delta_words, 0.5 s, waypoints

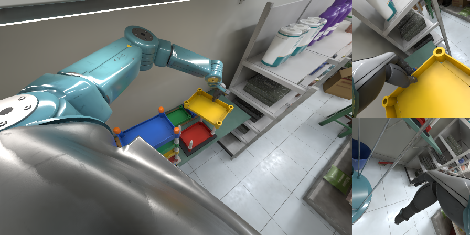R 245 859 -123, 6 100 1, 27 -2 96, 96, tips 15 -12 123, 21 106 124, 4 106 125. L 214 469 476, -8 99 -6, -69 -10 -72, 0, tips 15 -43 123, 21 -54 124, 4 -54 124. Base. Head 38 53. Camera 1602, 0 80 60, 100 0 0

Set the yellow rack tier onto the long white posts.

R right 0t500500500i500500500 L left 42 down 34 near 7 tipnear 1 ccw 34t506456468i499530481m502517489 B500500500
